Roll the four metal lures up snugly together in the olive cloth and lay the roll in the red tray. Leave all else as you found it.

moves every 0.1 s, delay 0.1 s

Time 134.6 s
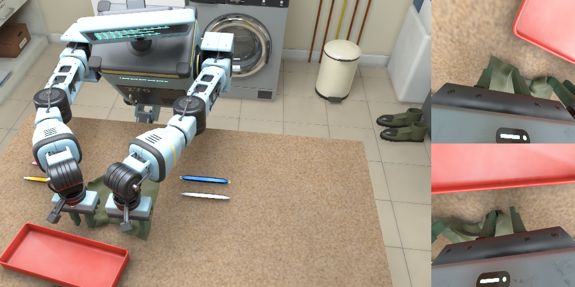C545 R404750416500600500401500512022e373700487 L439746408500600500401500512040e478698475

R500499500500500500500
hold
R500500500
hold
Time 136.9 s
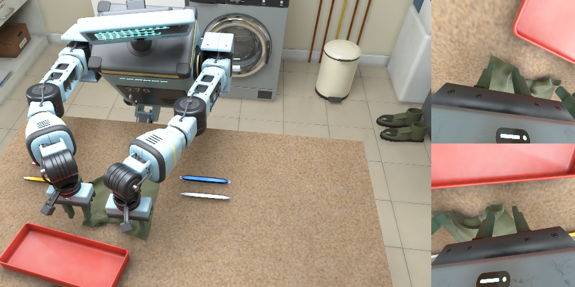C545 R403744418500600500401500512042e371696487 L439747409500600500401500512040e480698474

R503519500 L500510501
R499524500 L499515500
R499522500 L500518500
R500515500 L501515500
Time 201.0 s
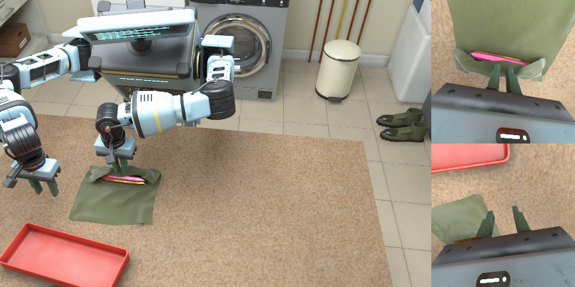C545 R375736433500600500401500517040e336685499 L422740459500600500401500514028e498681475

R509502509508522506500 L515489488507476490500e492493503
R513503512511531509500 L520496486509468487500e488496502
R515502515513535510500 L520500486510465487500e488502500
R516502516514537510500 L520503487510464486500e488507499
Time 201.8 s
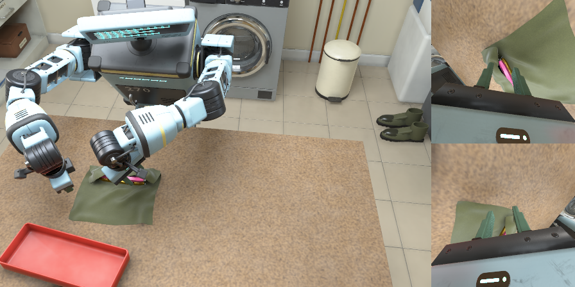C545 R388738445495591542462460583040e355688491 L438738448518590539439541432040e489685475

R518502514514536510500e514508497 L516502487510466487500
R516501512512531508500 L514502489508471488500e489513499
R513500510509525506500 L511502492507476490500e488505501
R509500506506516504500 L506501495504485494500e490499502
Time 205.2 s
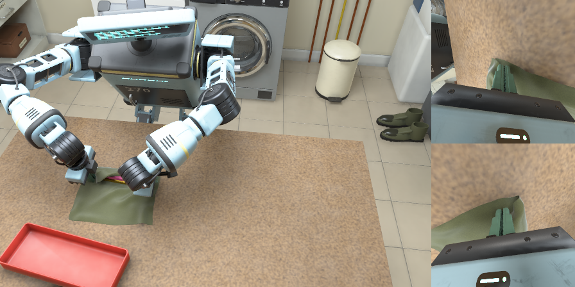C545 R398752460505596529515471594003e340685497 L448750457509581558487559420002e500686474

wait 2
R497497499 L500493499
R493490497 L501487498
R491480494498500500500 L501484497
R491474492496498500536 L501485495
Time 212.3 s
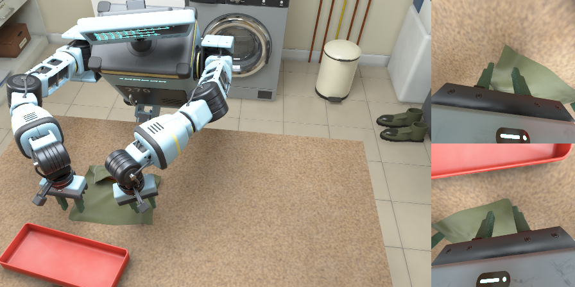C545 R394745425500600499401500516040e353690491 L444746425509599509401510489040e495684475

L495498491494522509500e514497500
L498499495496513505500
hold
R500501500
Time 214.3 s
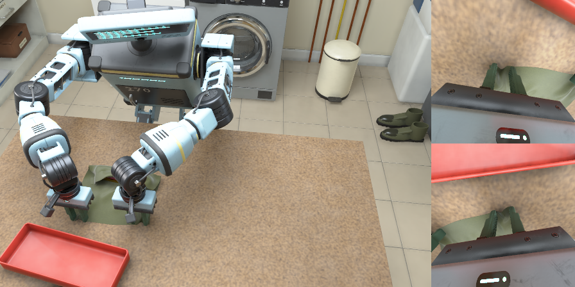C545 R397753422500600500401500516027e358696489 L439754419500600499401500516022e495690473

R505507499 L495507501
R504507499500500500491 L495507501501500500491
R506507499 L493507501
R505507499501500500495 L495507501501500500495
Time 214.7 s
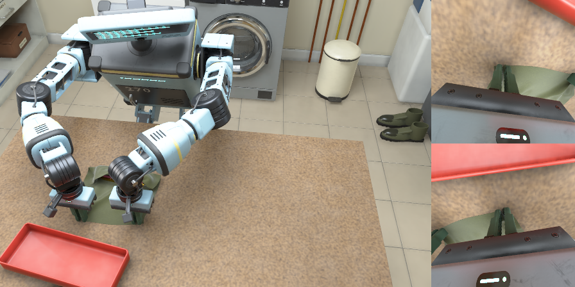C545 R399753422500600499401500516008e359696489 L437754420500600500401500515007e493691473

R506507498 L494507501
R505507498 L495507501
R504506499 L496507501
L497507501
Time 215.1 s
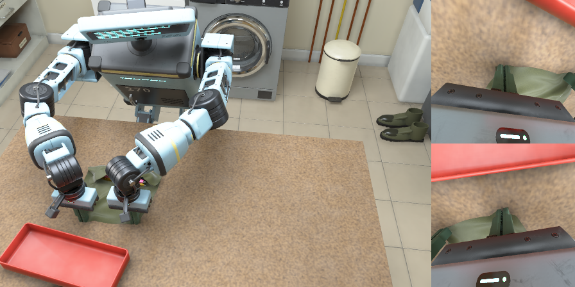C545 R401753422500600500401500516002e362696488 L436754420500600500401500515002e492691473

hold
hold
R502497503 L498499504
R501488508500499500500 L498490508500500500500
R499477513498500500500 L500480512498500500500
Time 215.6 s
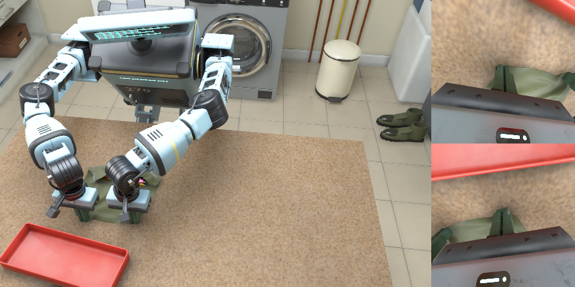C545 R401753423500600500401500516002e360695489 L435753421500600500401500516002e493689474

R498472519495500501500 L501475517495500501500
R499476524491500502500e468477513 L502478521491500501500e526472507
R500482527488500502500e466477516 L503481522489500502500e529470510
R502486531486500502500e467479518 L503484525486500502500
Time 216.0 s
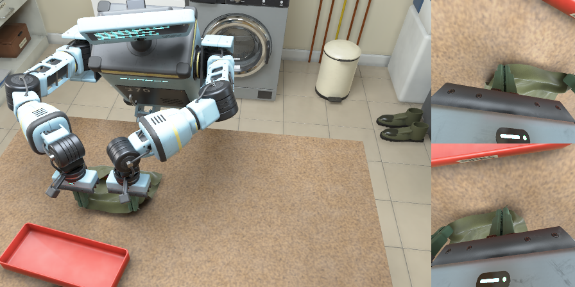C545 R401742431498599490401499516002e347686494 L436744428499599490401500516002e503678477

R502487534483500502500e469481519 L503486529484500502500
R503490535482500503500e474482518 L504489530482500503500e526479513
R503493535481500503500e481484516 L504492530481500503500e526492508
R504498533481500503500e488487512 L504496529481500503500e521503503
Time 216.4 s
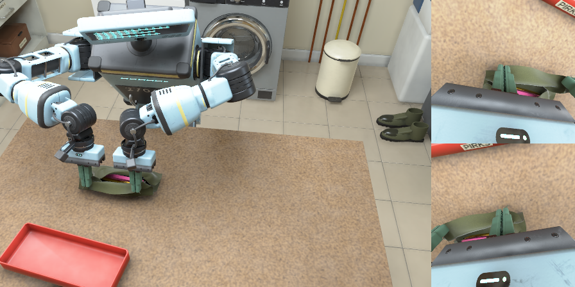C545 R402737446494593464401500516002e335678502 L438738441494593465401500515002e515670482

R504501531481500504500 L504499527480500503500e516509500
R505502530481500504500 L504500525480500503500e509508499
R504502530482500504500 L504501524482500503500
R504504527484500503500 L503503523484499502500
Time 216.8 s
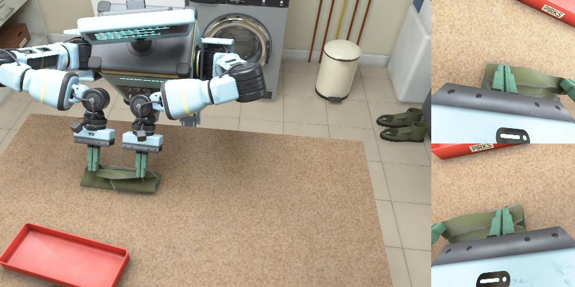C545 R404737459490578439401500516002e335674504 L439737452490579440401499516002e520672482

R503508522488500502500 L503507521487499501500
R502511518492500501500 L503509517491500501500
R502513516495500501500 L503510515494500501500
R503514513496500501500 L502511513496500500500
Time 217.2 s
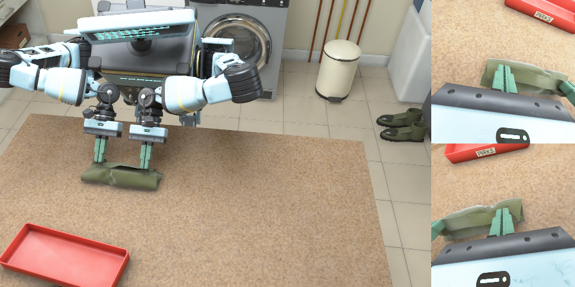C545 R405740469489567426401500516002e340675500 L440740461488567427401499516002e515673480

R502516510497500501500 L502513510497500500500
R501515506 L501514507498500500500
R500514504 L501513505
R500510503 L501509503
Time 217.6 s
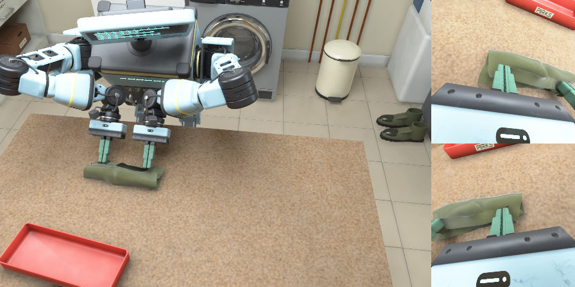C545 R406746472488564424401500516002e344679497 L441745465487564424401499516002e512676478

hold
hold
hold
hold
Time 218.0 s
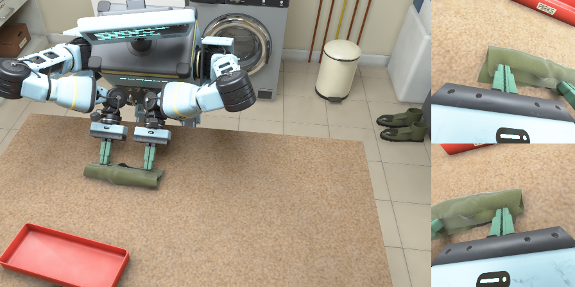C545 R406748473488564424401500516002e345680496 L441747466487564424401500516002e511677478

R500501500
L500501500
R500502500500500500514 L500502500500500500514
R499502500 L500502500
R499502500500500500513 L500502500500500500513
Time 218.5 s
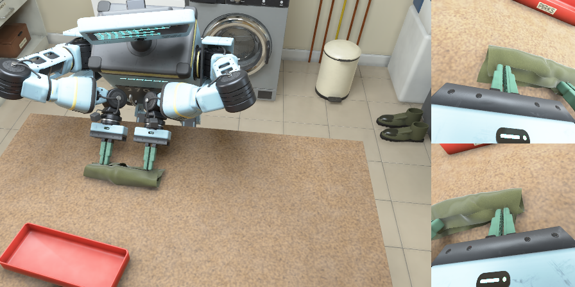C545 R405749473488564424401500516016e345681496 L441747465487564424401500516016e511677478

hold
R501500502501500500500 L500501502501500500500
R503500512506500499500 L502503512506500499500
R503498521513500498540 L505503521513500497540
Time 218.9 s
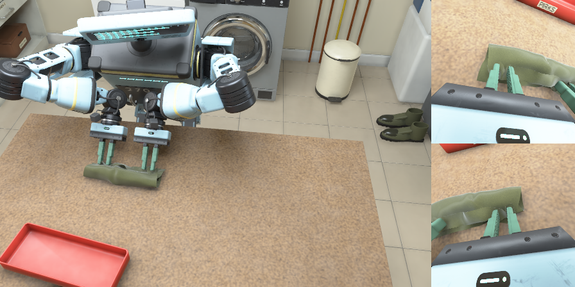C545 R406749475488567426401500516018e344681496 L442748468488567427401500516018e511677478

R497488521522500497540 L509492520521499496540
R492477517528502495540 L513479514528498496540
R490471511528509492540e468484525 L513472508530491499540
R491471507525518490529 L512472503527482502529e524501507
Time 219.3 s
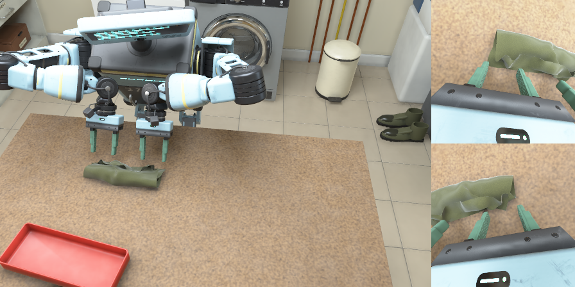C545 R403741482491589455402501522075e333675505 L446741474495589455400499510075e523672482

R494480504518528489500 L509481502520472505500e512506501
R497490503511535490500 L507491502513465506500
R498496503507539492500 L505495502509461505500
R499497503506539492500e502496501 L504496502508460505500
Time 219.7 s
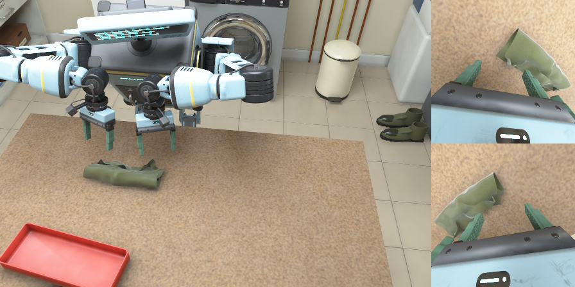C545 R401735484490597479425507566089e331674507 L450736475503597476408493461089e525674483

R500497503506539492500 L503497502508461506500
R500496503506539493500 L503497502508461506500e503498502
R500496503506540493500 L503496502508461506500
R501496502505539492500 L502496503508462505500
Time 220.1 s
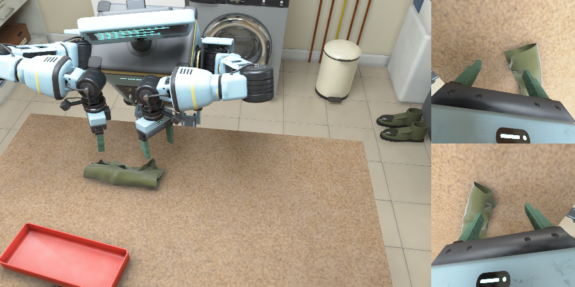C545 R401734485493599493475505597089e330673507 L451734476504599491446494416089e527673483

R501497502505534493500e494499505 L501497503507466505500e507499503
R501497501504528494500 L501497502506472504500
R501498501502516497500 L501498500503484502500
L501500500501495501500
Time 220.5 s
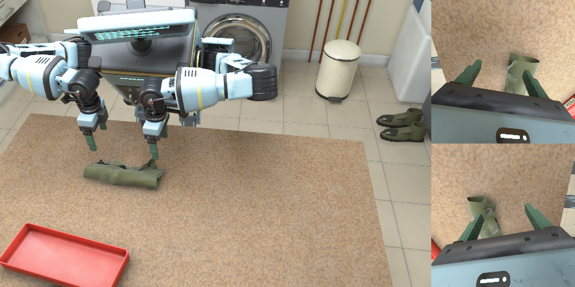C545 R402732486500600500516500599089e328673509 L451733477500600500484500401089e529673484

hold
hold
R499500500500500500500
hold
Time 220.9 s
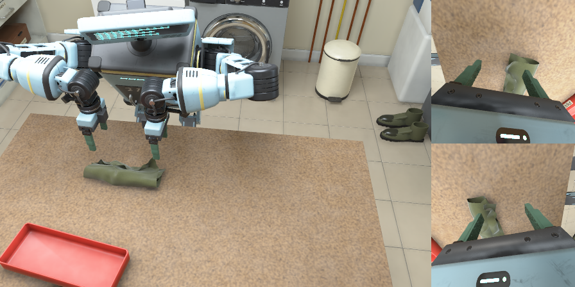C545 R402732486500600500516500599089e328673509 L452733477500600500484500401089e530674484

hold
hold
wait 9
R500505494500500500460 L496504500490500501460
R499509488500500500460 L493508500480500503460e499499500
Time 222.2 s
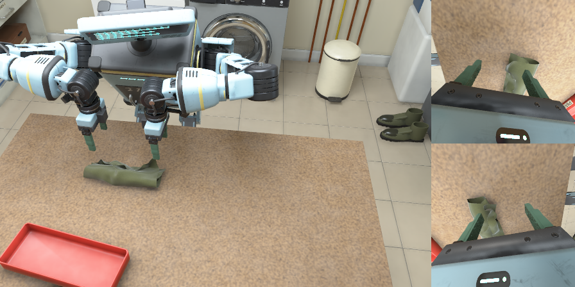C545 R402733486500600500516500599089e328673509 L451733477500600498484498401089e529673484

R498511484500500500460 L491509501474500504460e496499499
R499512483500500500474 L491509501472500504462e491502495
R499513485 L491509500473500504500e483506492
R499513487 L491510498476500504500
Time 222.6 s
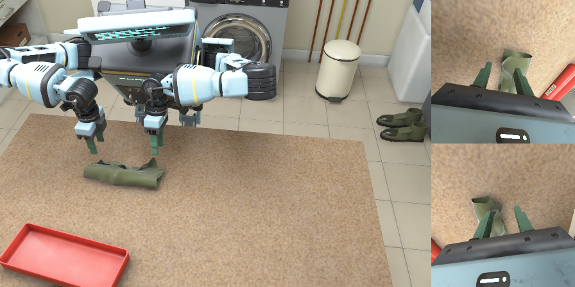C545 R401738479500600500516500599042e329676506 L448737477494592461485460409034e525674482

R499514491 L494512495485500503500
R499513494 L496514492494500501500
R500513498 L498515490
R500513499 L499515489
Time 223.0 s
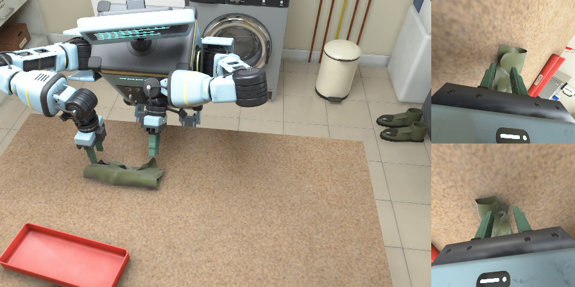C545 R401743476500600500516500599042e330680505 L445743475491583444487444418032e521677480

R500512500e500502499 L499514490
R500511501500500500495 L499512492
R500507501 L499508496
R501505502500500500488 L500503498500500500490
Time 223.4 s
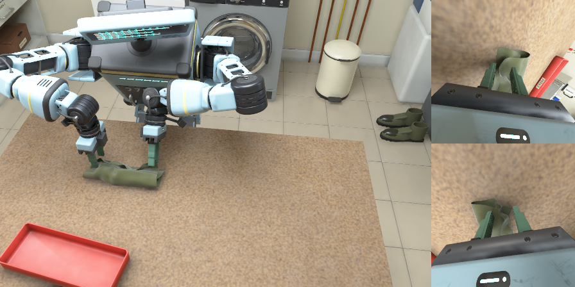C545 R401748476500600500516500599042e330681504 L445748471491583445487444418032e521681478

R501502503
R501502505500500500478 L500499500500500500483
R501503506
R501503506500500500473 L500500500500500500494
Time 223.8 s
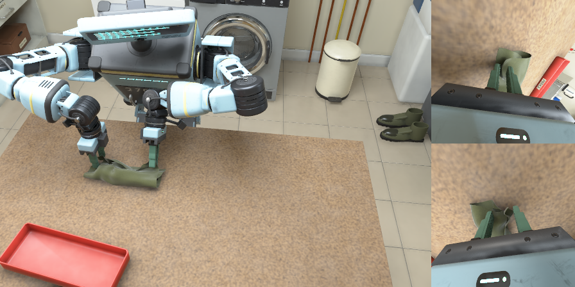C545 R401749477500600500516500599030e330682504 L445749471491583445487444418014e521681478

R501503505
R501502505500500500495 L500500500500500500495
R501502506500500500495
R501501505
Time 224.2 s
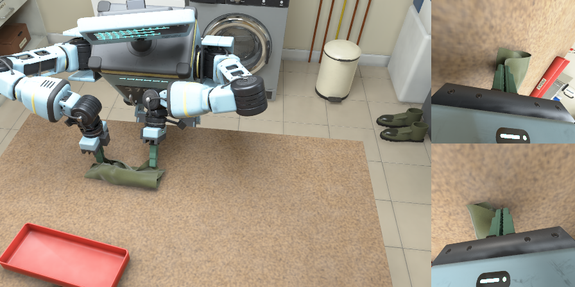C545 R402751480500600500516500599002e329682504 L445749471491583445487444418002e521681478

R500500503
R500500502
hold
hold
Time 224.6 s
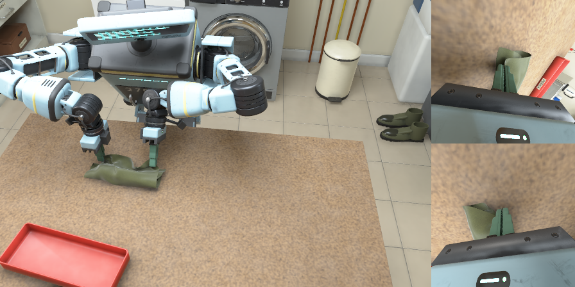C545 R402751481500600500516500599002e329682504 L445749471491583445487444418002e521681478

hold
hold
hold
hold
hold
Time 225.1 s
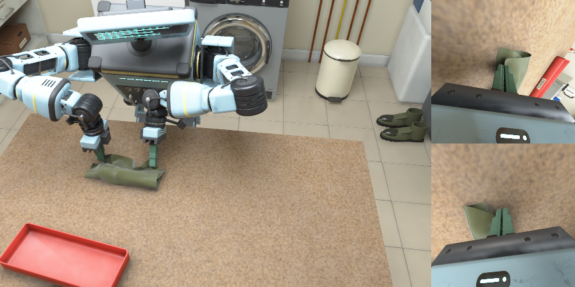C545 R402751481500600500516500599002e329682504 L445749471491583445487444418002e521681478

hold
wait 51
R499500500492500501500 L502501500498500501500
R497500500484500502500 L504501500496500501500
R496499501480500503500e498486507 L506501501496500501500
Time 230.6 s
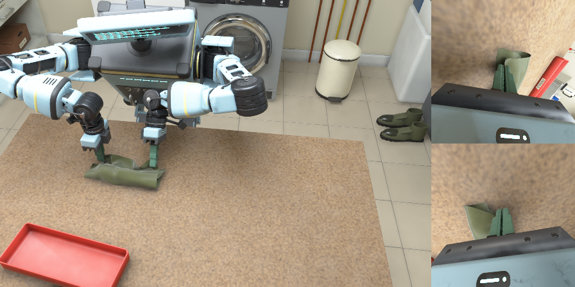C545 R401751481498599488516512598002e328680505 L445749470490581442487441420002e521681478

R496499501479500504500 L506502501496500501500
R496499501478500504500 L506502500496500501500
R496499501478500504500 L506502500496500500500
R496498501480500504500 L505502501496499500500
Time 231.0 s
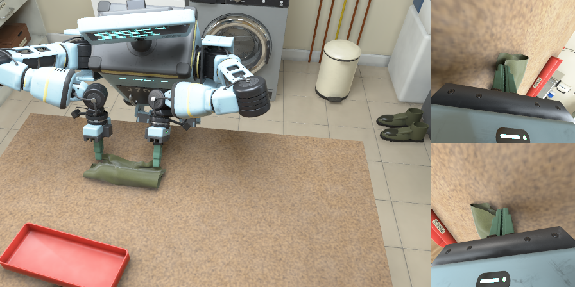C545 R399750481493590457514543589002e330676506 L448749471490577438488437424002e523682479

R497498501483500503500 L505501501496500500500
R499498500489500502500
hold
hold
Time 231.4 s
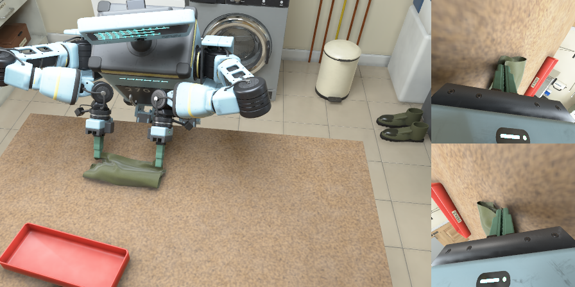C545 R399750482490581443513558580002e333675505 L449750471489575435488434426002e523683479

hold
hold
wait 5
R499501506504500499500 L502501501503499500500
R498501511509499498500 L503501503507499499500e506496503
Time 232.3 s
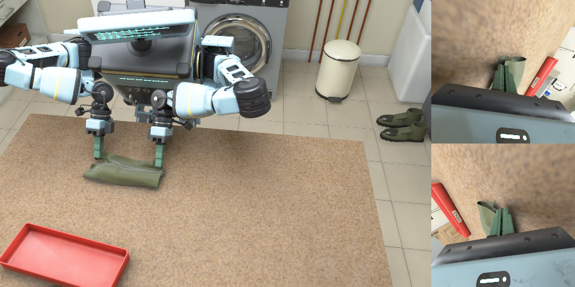C545 R398750482491583445513556582002e332675505 L450750471490576436488435425002e524683479

R498501513510499498500 L503501503508500499500
R499501511509500498500 L502501503508500499500
R500501507506500499500 L502500502
Re499496502 L501500501
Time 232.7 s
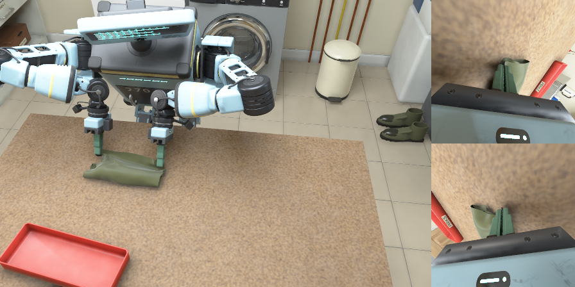C545 R398750487493589455514545588002e329675507 L451750472491583444487444418002e526682480

hold
hold
hold
hold
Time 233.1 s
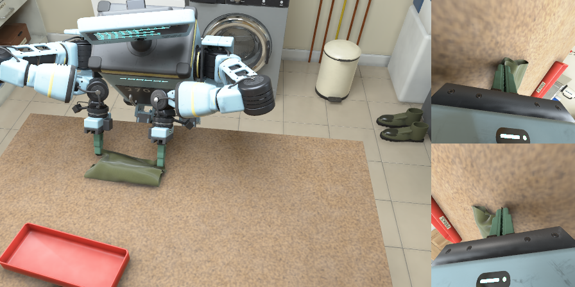C545 R398750487493589456514545588002e329674508 L451750472491583444487444418002e526682480

hold
hold
R497501500502500500500 L497501500
R495502500504500499514 L495502501500500500514
R496501500 L495502501
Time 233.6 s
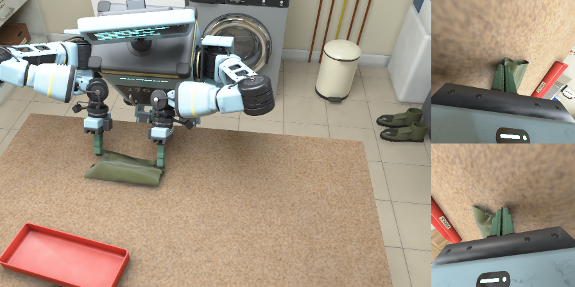C545 R397750487493590457514543589002e327675509 L450750472491583444487444418003e525682479

R498500501501500500500
L500500500
R499500500501500500500 L502500500
R492500501504500499500 L508499499502501500500
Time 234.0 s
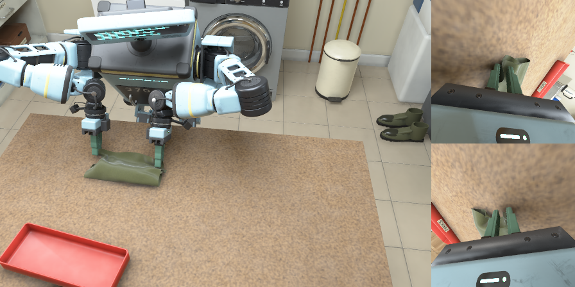C545 R396751487494591459514541590016e326675509 L449751473491583444487444418016e524682479

R485499503508500499500 L514499498505501499500
R483494504510501499500e476509516 L517496499508500499500
R485488503512501498500e477511516 L516493498511500498500
R491479501514500498500e486504512 L511484498518500497500
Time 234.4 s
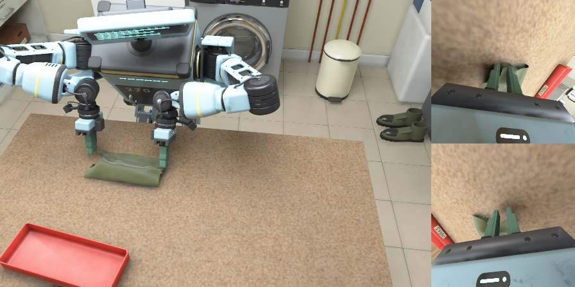C545 R390749488495595470515530594016e317679516 L455750472492587452486451414016e534682483

R500471499515500498540e500494504 L504476499524500496540
R516470496515500498540e513487492 L496470505526500496540
R529474494513500498540e526487481 L489470510525500496540
R530480495510500498540e527490481 L487475512519500497540
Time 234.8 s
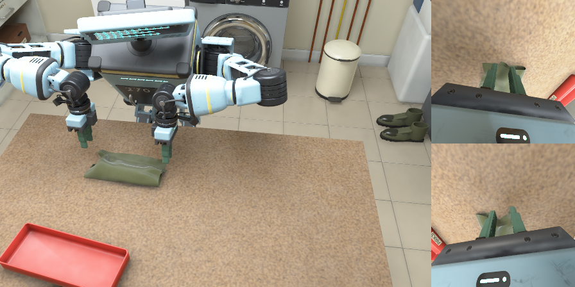C545 R393737487499600492516508598044e322675513 L456739473498599484484484403040e533677485

R523487496507500499539e521493486 L488482511513500498540
R513493498503500499500 L493491508507500499529
hold
hold
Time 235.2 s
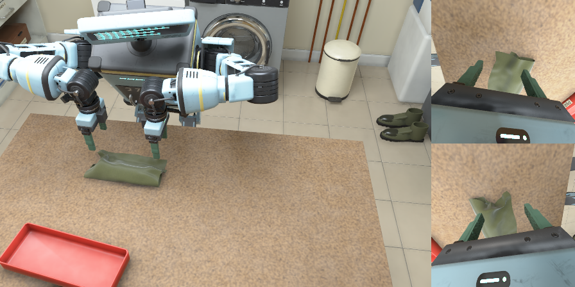C545 R402732486500600500516500599090e328673509 L452732477500600500484501401090e529675483

hold
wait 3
L501501500
hold
hold
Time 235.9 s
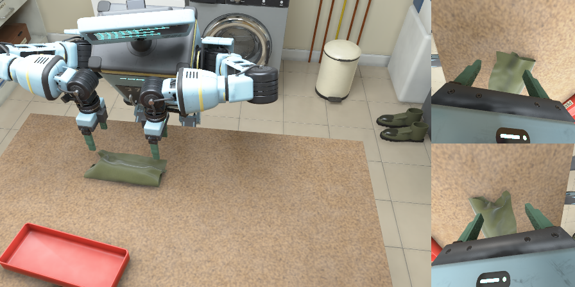C545 R402732486500600500516500599090e328673509 L452733477500600500484500401090e530676483

hold
B505500500
B517499500
B532499501
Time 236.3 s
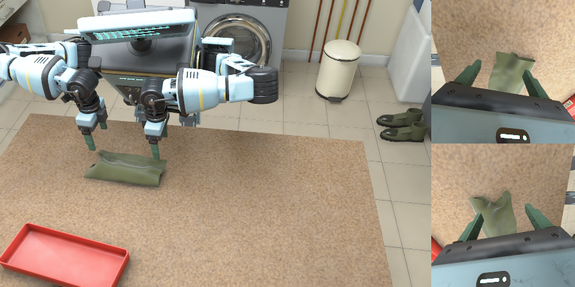C545 R401732484500600500516500599090e327673507 L452732475500600500484500401090e529675481

B542498501
B541498501
B531499501
L500498503 B514500500
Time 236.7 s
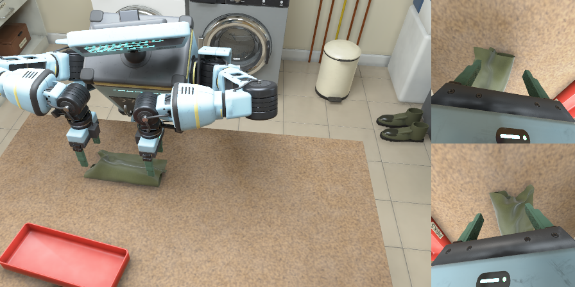C545 R399733466500600501516499599090e325673490 L449733457500600501484501401090e527676465

hold
hold
hold
hold
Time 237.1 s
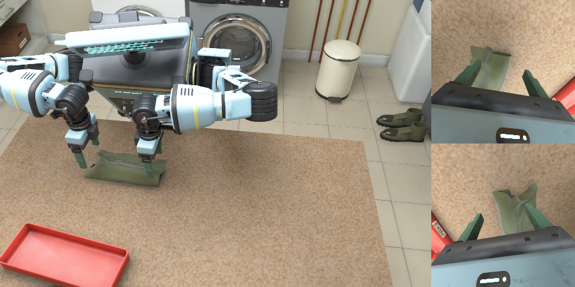C545 R399732467500600500516500599090e325673490 L449733458500600500484500401090e527675464

hold
hold
hold
R499508502500500500496 L499507504500500500507
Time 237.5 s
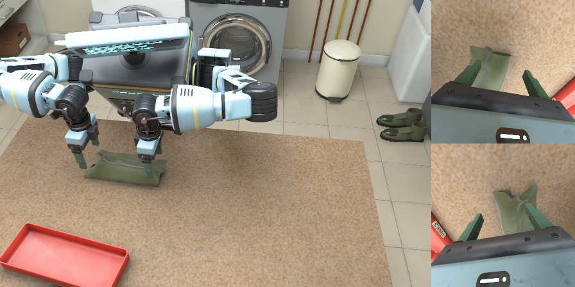C545 R399732467500600500516500599090e325673490 L449733457500600500484500401090e527675464

R498515504 L498515507
R498517505 L498517509
R498515504 L499515508
R499510503 L499509505
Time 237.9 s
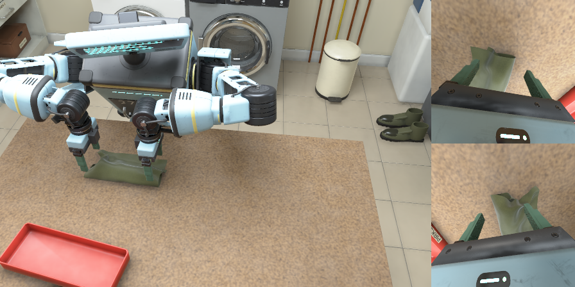C545 R398739468500600500516500599086e324676489 L448739461500600500484500401097e526678463

hold
hold
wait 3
R500500501
L500499500
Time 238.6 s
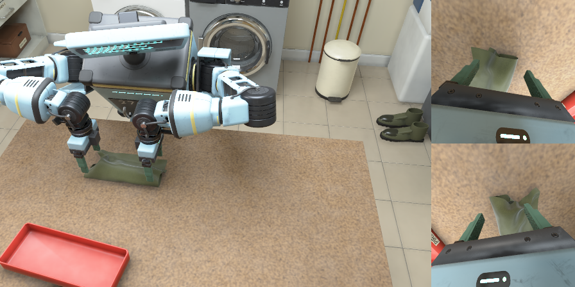C545 R398740469500600500516500599086e323676489 L448740461500600500484500401097e526678463

hold
hold
hold
R500505500 L500506500
R500515500500500501500 L500516500
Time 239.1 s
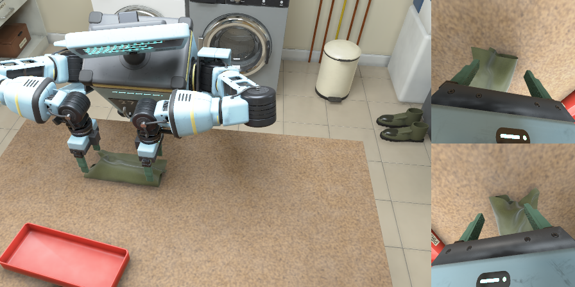C545 R398740469500600500516500599086e323677489 L448740461500600500484500401097e526679463

R500522499 L500523500
R500523499 L500524500
R500518500 L500519500499500500500
R500510501 L500511501
